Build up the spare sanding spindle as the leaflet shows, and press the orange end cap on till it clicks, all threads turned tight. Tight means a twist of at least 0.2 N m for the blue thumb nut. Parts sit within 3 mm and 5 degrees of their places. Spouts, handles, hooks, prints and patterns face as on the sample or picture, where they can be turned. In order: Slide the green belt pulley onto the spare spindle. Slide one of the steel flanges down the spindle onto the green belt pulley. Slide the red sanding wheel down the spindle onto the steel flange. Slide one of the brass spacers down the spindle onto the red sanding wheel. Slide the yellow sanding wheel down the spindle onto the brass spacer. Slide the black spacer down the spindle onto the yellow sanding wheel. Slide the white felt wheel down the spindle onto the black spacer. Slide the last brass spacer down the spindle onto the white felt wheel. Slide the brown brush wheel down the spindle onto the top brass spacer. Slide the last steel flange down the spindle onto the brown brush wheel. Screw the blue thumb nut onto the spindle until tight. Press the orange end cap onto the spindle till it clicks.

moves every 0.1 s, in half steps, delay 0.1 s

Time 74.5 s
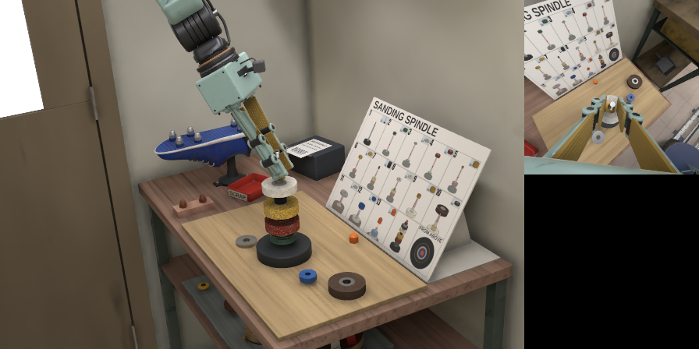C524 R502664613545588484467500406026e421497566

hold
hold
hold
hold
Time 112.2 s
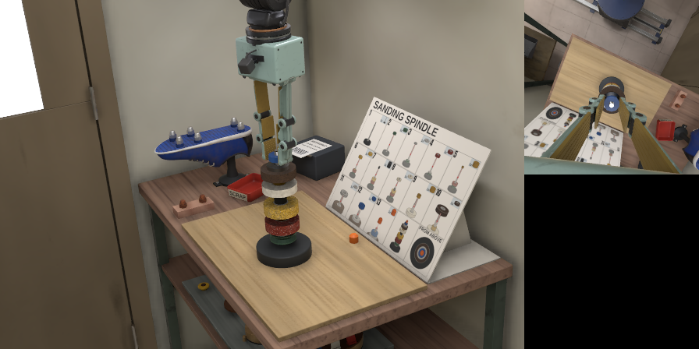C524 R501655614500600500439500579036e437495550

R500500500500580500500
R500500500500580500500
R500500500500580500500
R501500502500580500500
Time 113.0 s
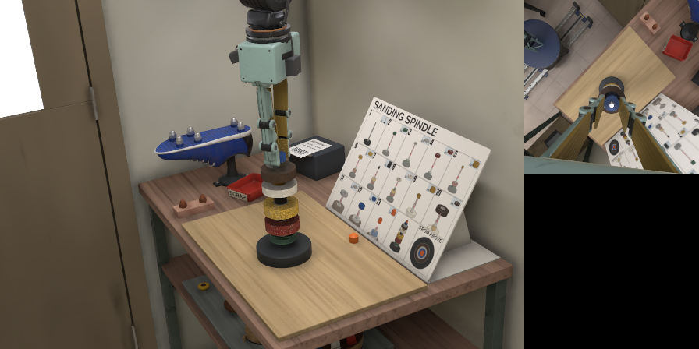C524 R501655614500600500554500584036e437495550

R500500500500580500500
R500500500500578500500
R500500500500578500500
R500500500500580500500
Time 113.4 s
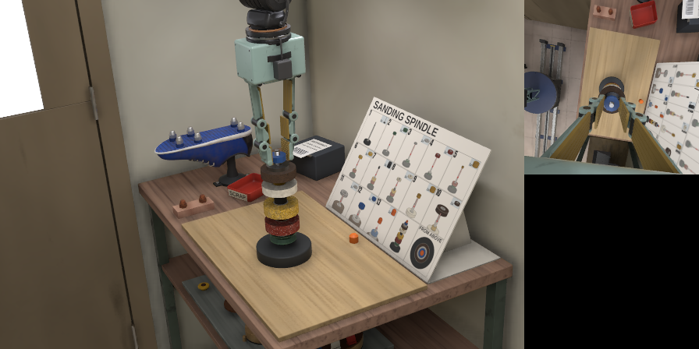C524 R502655614500600500592500539036e437495550

R500500500500580500500
R500500500500580500500
R500500500500576500500
R500500500500564500513
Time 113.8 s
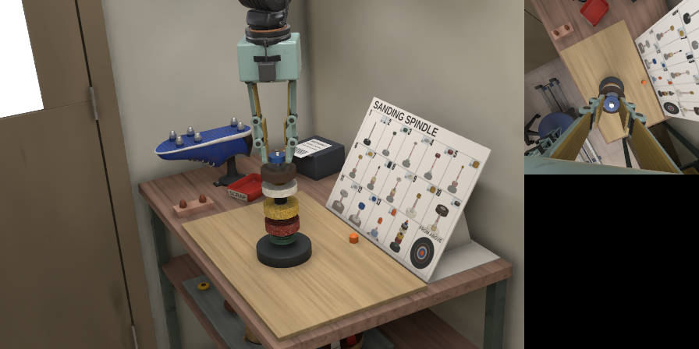C524 R502655614500600500598500478036e437495550

R500500500500540500500
R500500500500508500500
R500500500500466500500
R500500500500436500500
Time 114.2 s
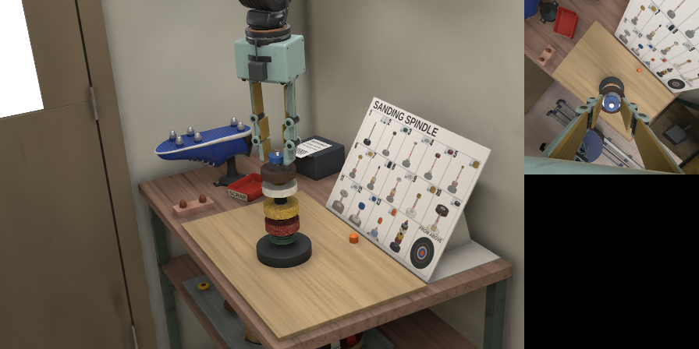C524 R502655614500600500587500450049e437495550

R500500500500424500500
R500500500500420500500
R500500500500420500500
R500500500500420500500
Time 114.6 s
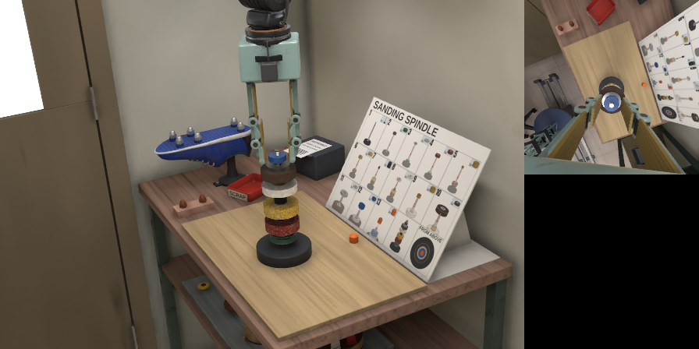C524 R502655614500600500600500502049e437495550

R500500500500420500500
R500500500500422500500
R500500500500420500500
R500500500500420500500
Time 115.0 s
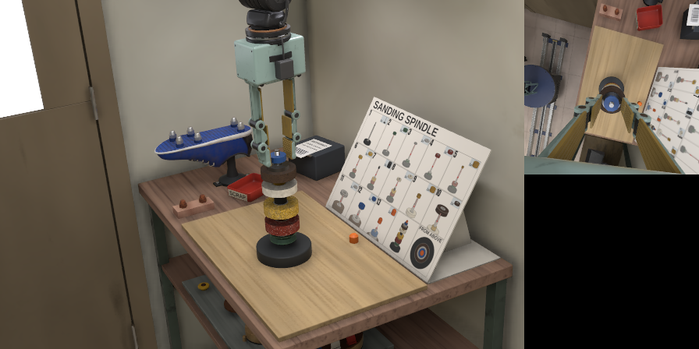C524 R502655614500600500581500559049e437495550

R500500500500420500500
R500500500500420500500
R500500500500420500500
R500500500500420500500
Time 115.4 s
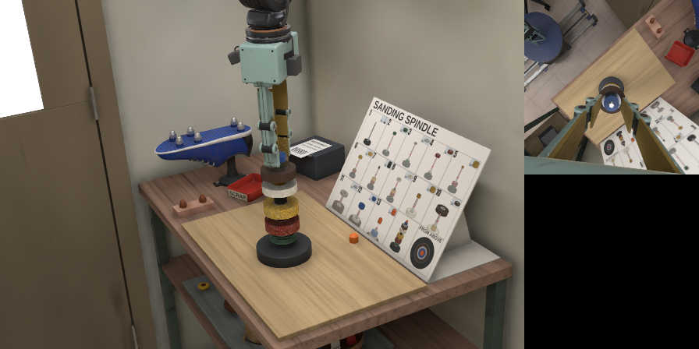C524 R502655614500600500532500595049e437495550

R500500500500420500500
R500500500500422500500
R500500500500422500500
R500500500499420498500
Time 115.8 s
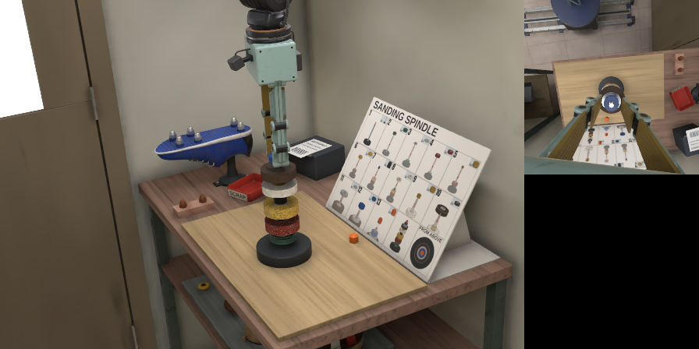C524 R502655614500600500472500596049e437495550

R500500500499420498500
R500500500500420500500
R500500500500420500500
R500500500500420500500
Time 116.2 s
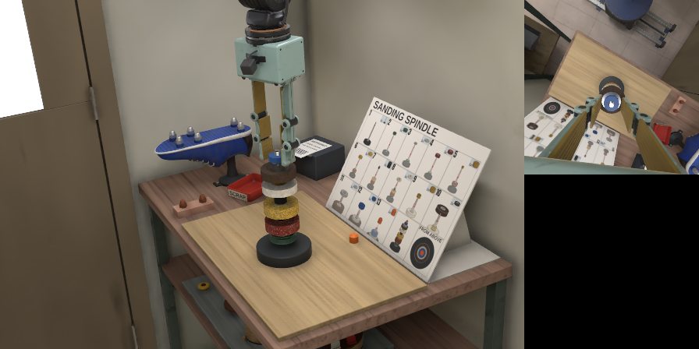C524 R502655614500600500422500563049e437495550

R498498501500420500500
R500500500500420500500
R500500500500422500500
R500500500500422500500
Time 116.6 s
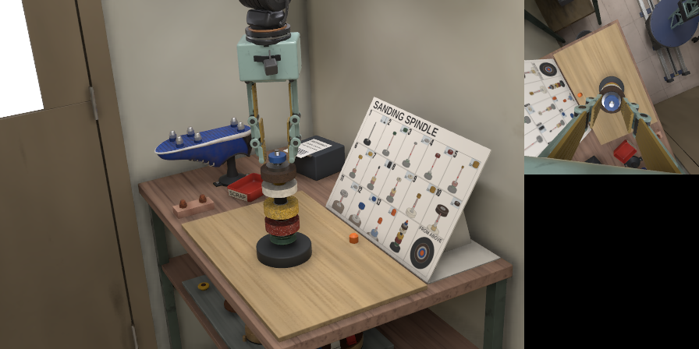C524 R501655614500600500400500506049e437495550

R500500500500420500500
R500500500500420500500
R500500500500420500500
R500500500500420500500
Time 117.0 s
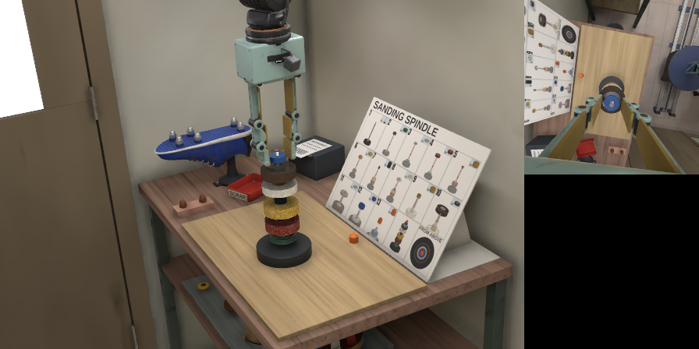C524 R501655614500600500415500448049e437495550

R500500500500422500500
R500500500500420500500
R500500500500420500500
R500500500500420500500
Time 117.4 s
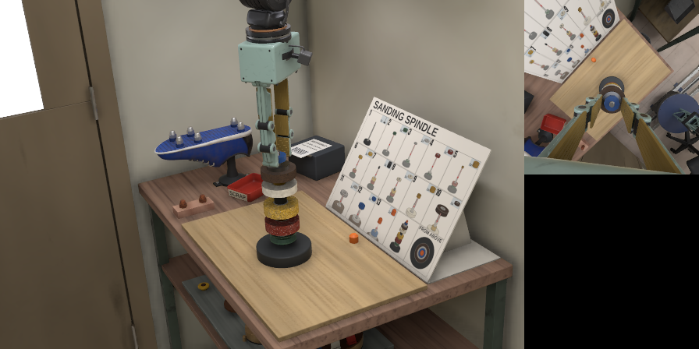C524 R501655614500600500460500408049e437495550

R500500500500420500500
R500500500500422500500
R500500500500424500500
R500500500500440500483
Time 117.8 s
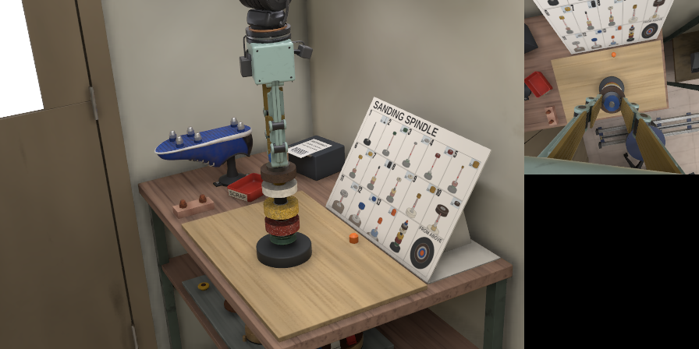C524 R501655614500600500520500402049e437495550

R500500500500466500500
R500500500500488500500
hold
hold
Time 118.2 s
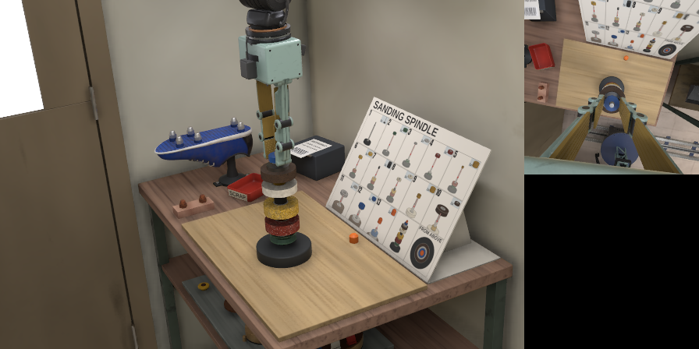C524 R502655614500600500548500412036e437495550

hold
R500500500500500500495
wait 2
R500500500500530500500
R500500500500562500500
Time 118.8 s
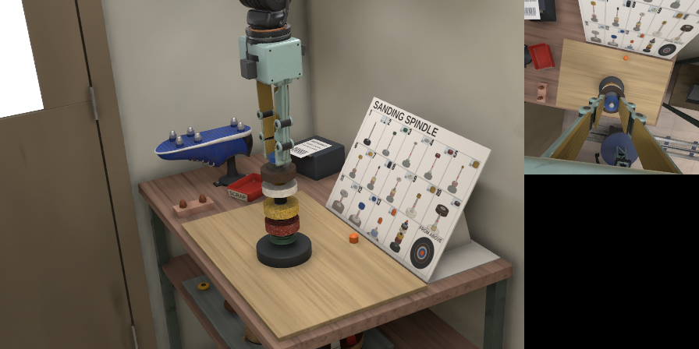C524 R502655614500600500545500411035e437495550

R500500500500576500500
R500500500500578500500
R500500500500580500500
R500500500500580500500
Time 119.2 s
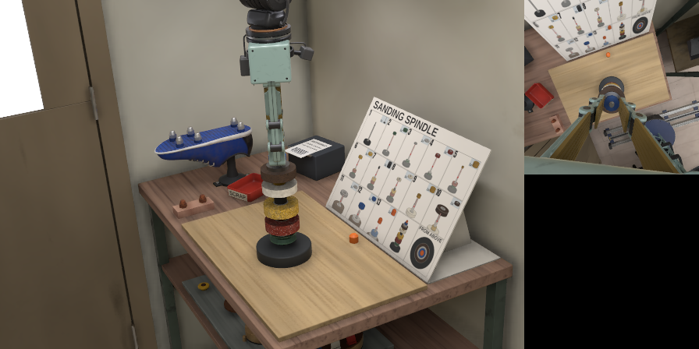C524 R502655614500600500489500401035e437495550

R500500500500580500500
R500500500500580500500
R500500500500580500500
R500500500500580500500
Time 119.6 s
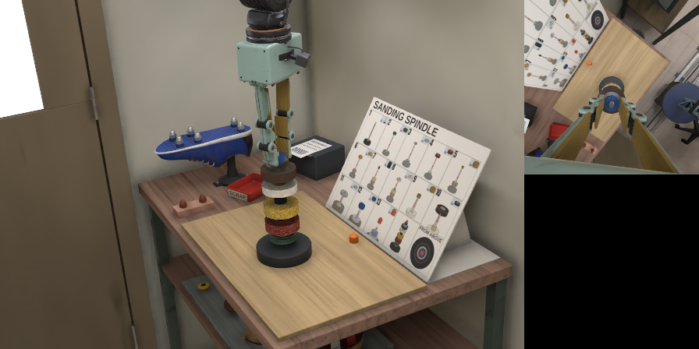C524 R502655614500600500434500425035e437495550

R500500500500580500500
R500500500500578500500
R500500500500580500500
R500500500500580500500
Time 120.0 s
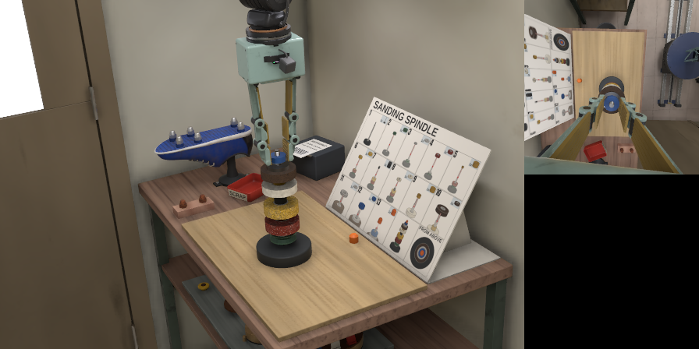C524 R502655614500600500403500476035e437495550

R500500500500580500500
R500500500500580500500
R500500500500580500500
R500500500500580500500
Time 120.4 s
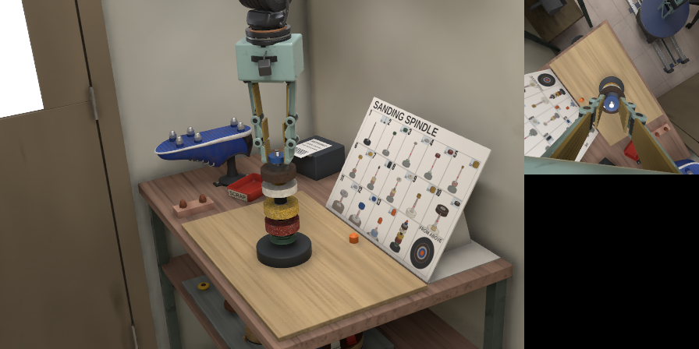C524 R502655614500600500407500537035e437495550

R500500500500580500500
R500500500500578500500
R500500500500578500500
R500500500500580500500
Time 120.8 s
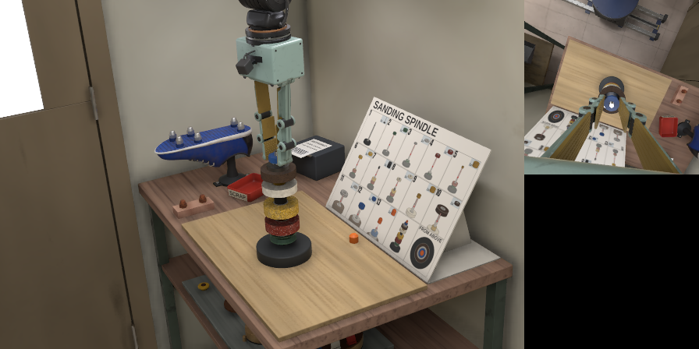C524 R502655614500600500444500583035e437495550

R500500500500580500500
R500500500500580500500
R500500500500580500500
R500500500500580500500
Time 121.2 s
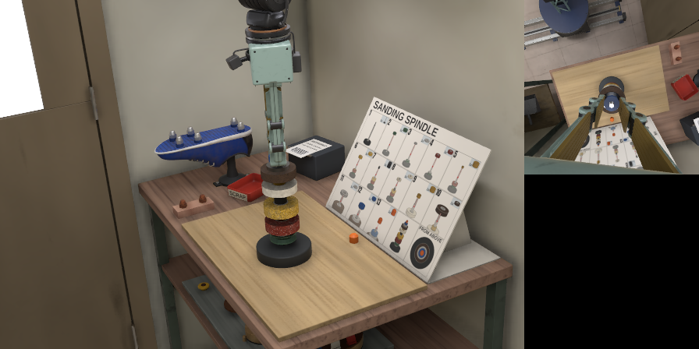C524 R502655614500600500503500600035e437495550

R500500500500580500500
R500500500500580500500
R500500500500580500500
R500500500500580500500
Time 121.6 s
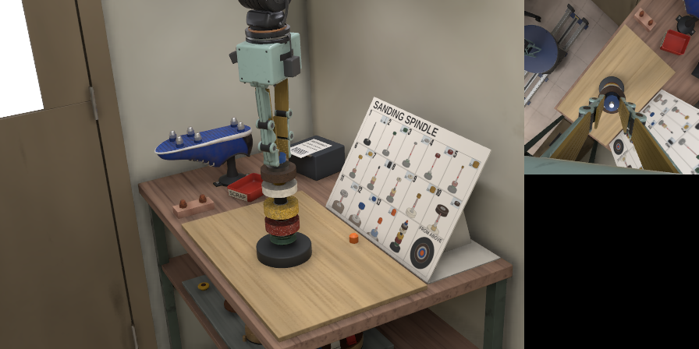C524 R502655614500600500560500580035e437495550

R500500500500580500500
R500500500500578500500
R500500500500578500500
R500500500500580500500
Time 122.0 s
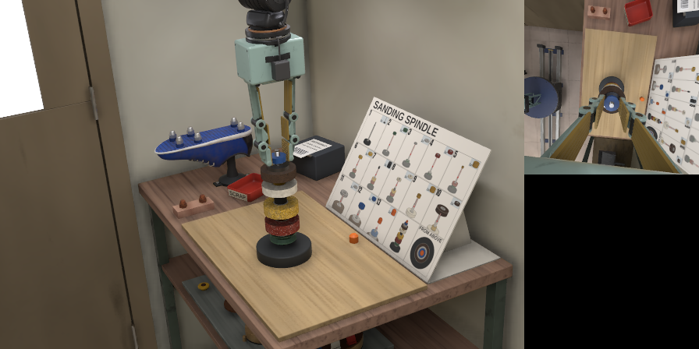C524 R502655614500600500595500532035e437495550

R500500500500580500500
R500500500500578500500
R500500500500576500500
R500500500500566500513
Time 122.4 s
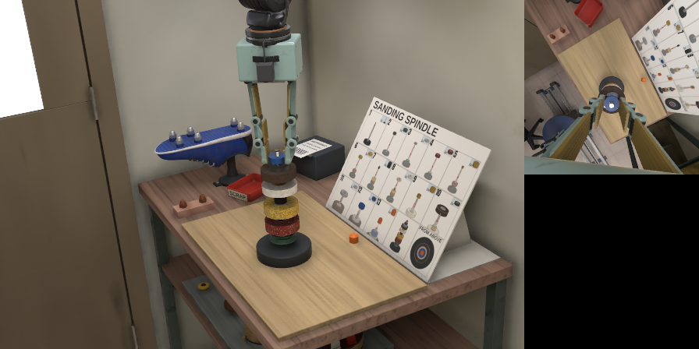C524 R502655614500600500596500472035e437495550

R500500500500540500500
R500500500500508500500
R500500500500468500500
R500500500500436500500
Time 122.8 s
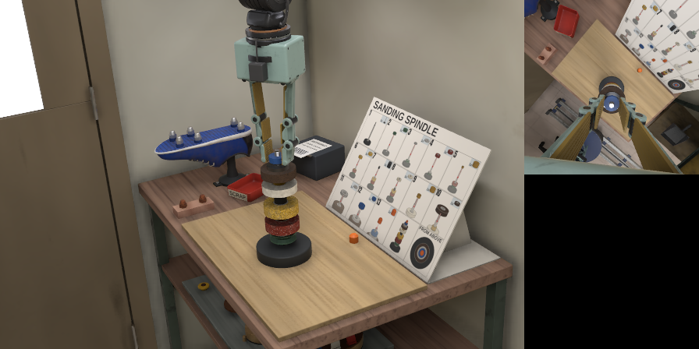C524 R502655614500600500588500453035e437495550

R500500500500422500500
R500500500500420500500
R500500500500420500500
R500500500500420500500
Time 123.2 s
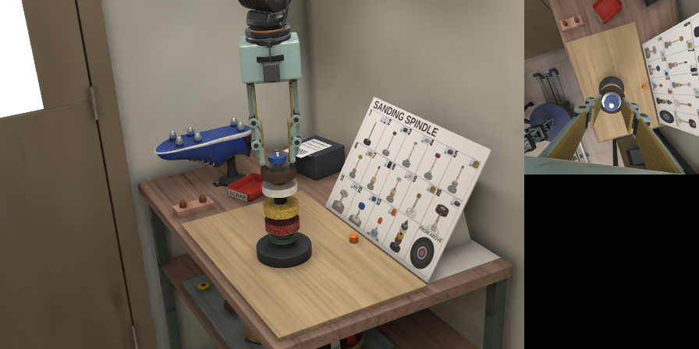C524 R502655614500600500600500510049e437495550

R500500500500420500500
R500500500500420500500
R500500500500420500500
R500500500500422500500
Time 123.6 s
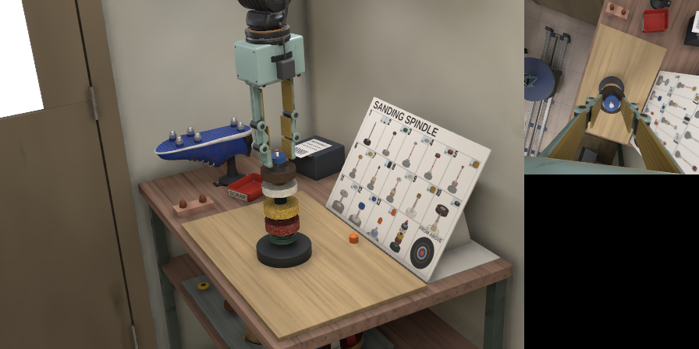C524 R502655614500600500576500565049e437495550

R500500500500422500500
R500500500500420500500
R500500500500420500500
R500500500500420500500
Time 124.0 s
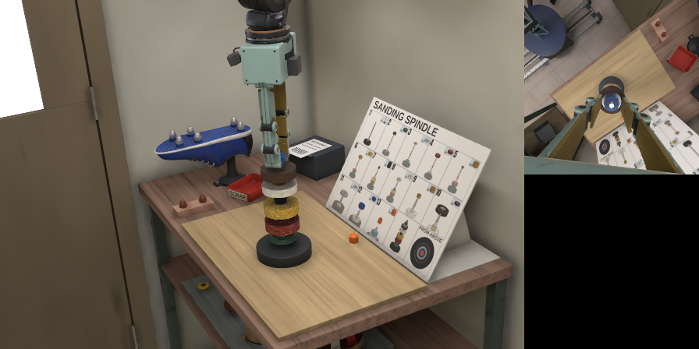C524 R502655614500600500525500597049e437495550

R500500500500420500500
R500500500500420500500
R500500500500420500500
R500500500500420500500
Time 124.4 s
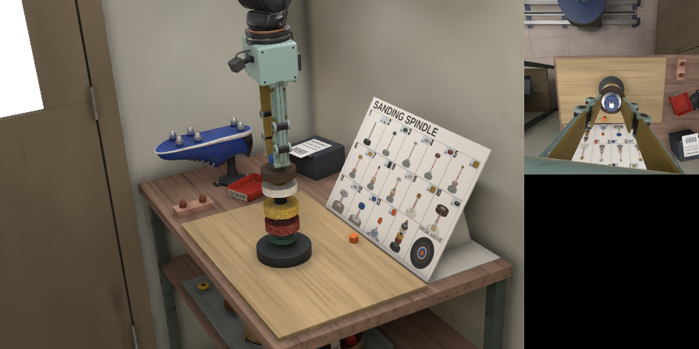C524 R501655614500600500464500593049e437495550

R500500500500420500500
R500500500500422500500
R500500500500420500500
R500500500499420498500
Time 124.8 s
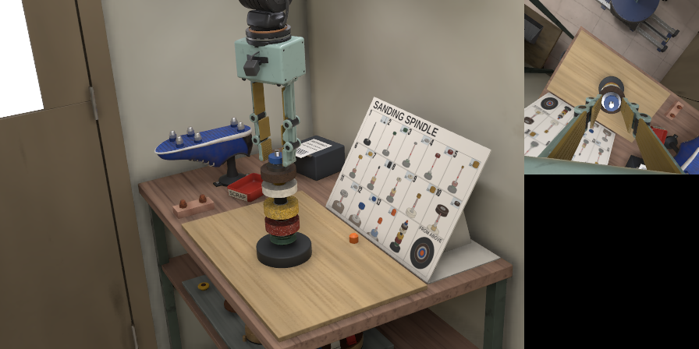C524 R501655614500600501417499556049e437495550

R500500500499420498500
R500500500500420500500
R500500500500422500500
R500500500500422500500
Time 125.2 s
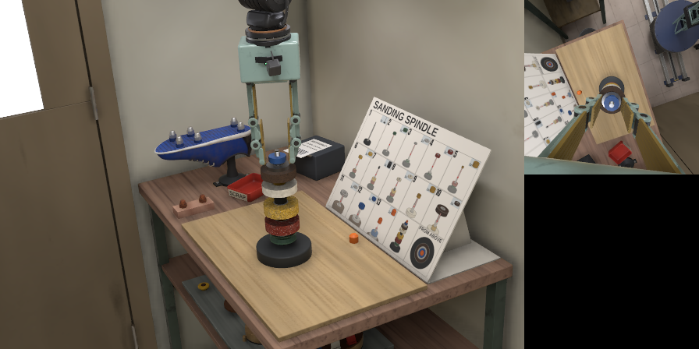C524 R502655614500600500400500498049e437495550

R500500500500420500500
R500500500500420500500
R500500500500420500500
R500500500500420500500
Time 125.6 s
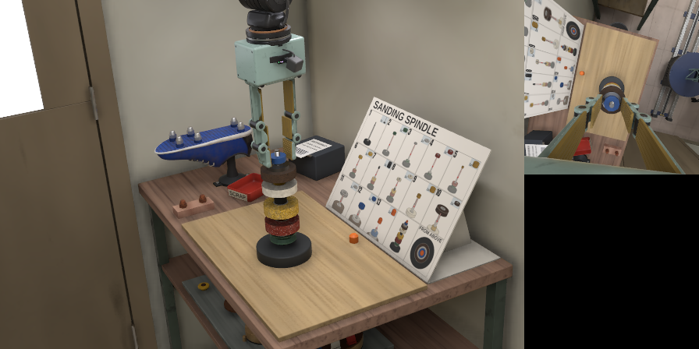C524 R501655614500600500419500441049e437495550

R500500500500420500500
R500500500500422500500
R500500500500422500500
R500500500500420500500
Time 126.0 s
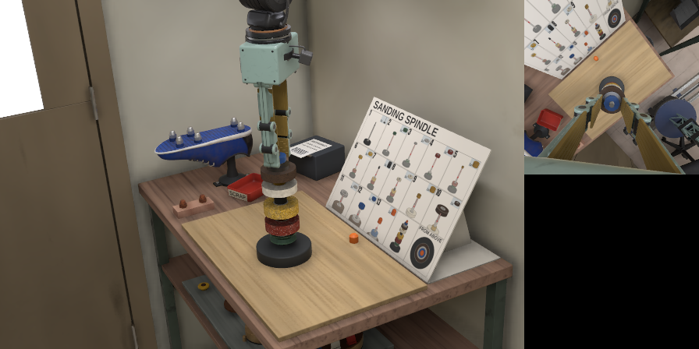C524 R502655614500600500467500406049e437495550

R500500500500420500500
R500500500500422500500
R500500500500424500500
R500500500500438500484
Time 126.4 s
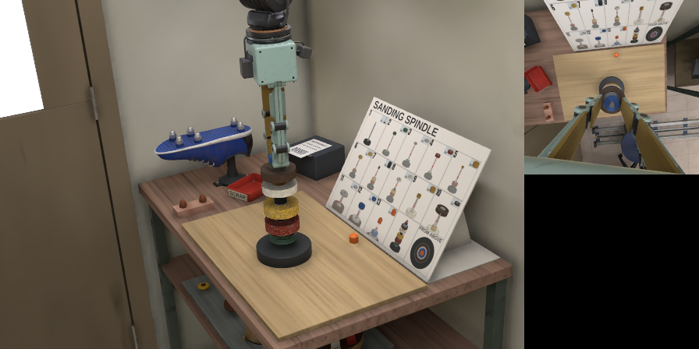C524 R502655614500600500527500404049e437495550

R500500500500466500500
R500500500500488500500
R500500500
hold
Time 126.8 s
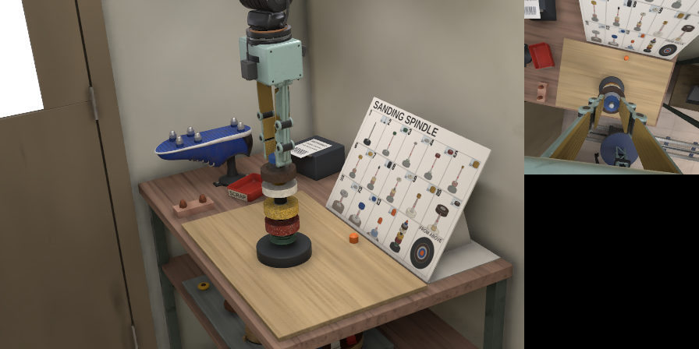C524 R502655614500600500549500413037e437495550

hold
R500500500500500500494
hold
hold
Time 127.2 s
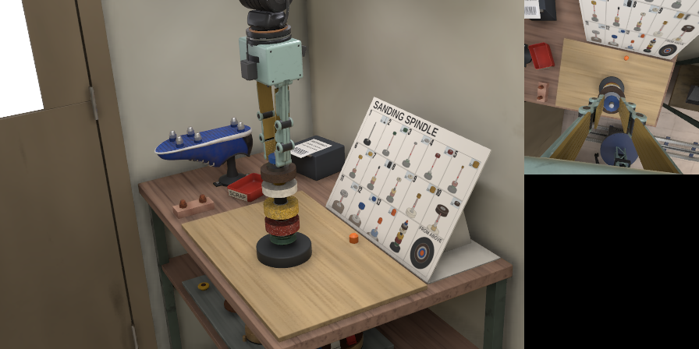C524 R502655614500600500549500413036e437495550

R500500500500532500500
R500500500500564500500
R500500500500576500500
R500500500500578500500
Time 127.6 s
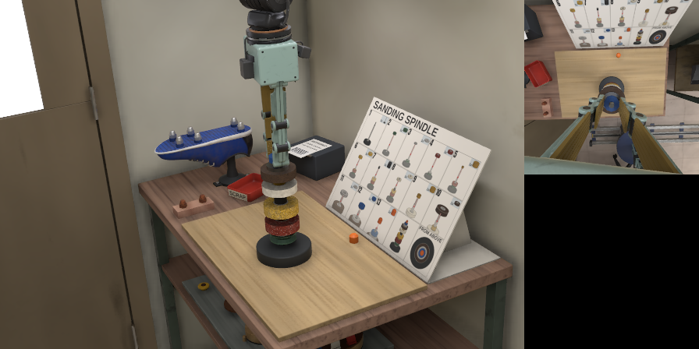C524 R502655614500600500519500402036e437495550

R500500500500578500500
R498500501500580500500
R498500501500580500500
R500500500500580500500
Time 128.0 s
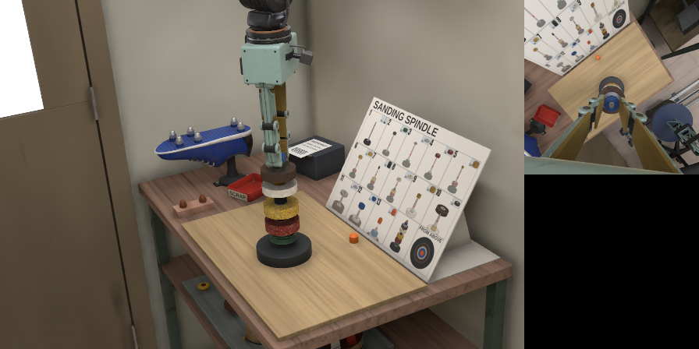C524 R502655614500600500460500408036e437495550

R500500500500580500500
R500500500500580500500
R498500501500580500500
R499500503500580500500
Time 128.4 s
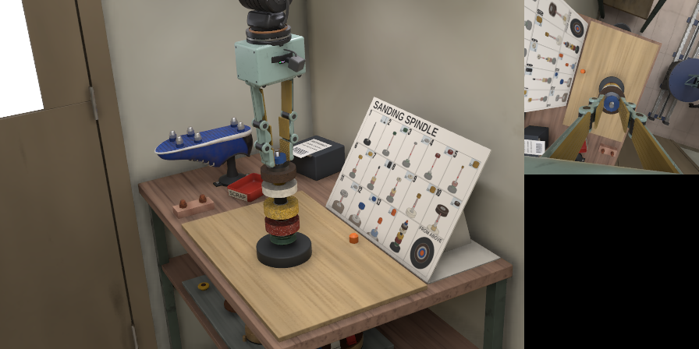C524 R502655613500600500414500448036e437495550

R501500502500578500500
R501500502500578500500
R500500500500580500500
R501500502500580500500
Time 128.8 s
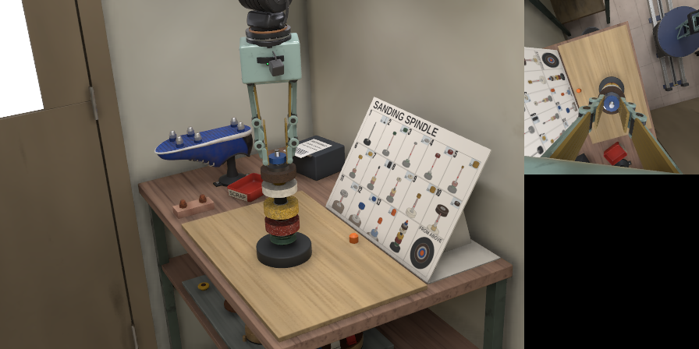C524 R502655613500600500400500506036e437495550

R501500502500580500500
R501500502500580500500
R501500502500580500500
R501500502500580500500
